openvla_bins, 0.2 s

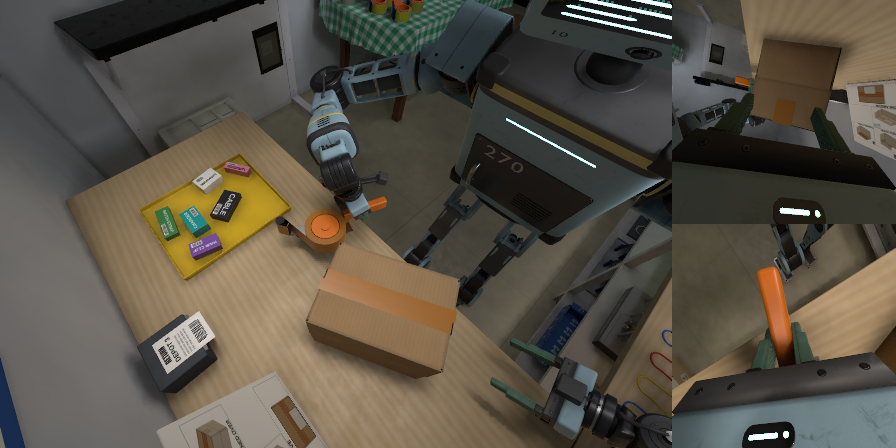R 73 -35 844, 31 38 87, 37 80 -48, 22. L 331 269 578, -70 -28 66, -64 66 -39, 80. Base. Camera 782, 0 -52 -85

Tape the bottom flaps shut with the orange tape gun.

128 128 128 128 128 128 0 128 128 128 128 128 128 186 131 103 138
